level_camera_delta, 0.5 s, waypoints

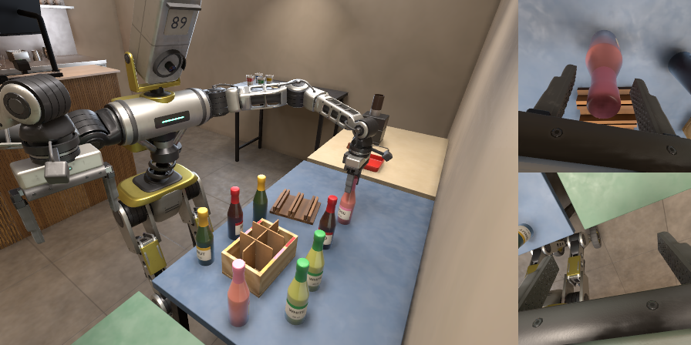R -304 322 390, 0 100 0, -68 0 -73, 110. L 342 505 831, 0 100 0, -60 0 -80, 60. Base. Camera 663, 2 49 87, 100 -4 0

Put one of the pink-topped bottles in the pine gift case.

R500500500 L499491500500500500440 B500500500
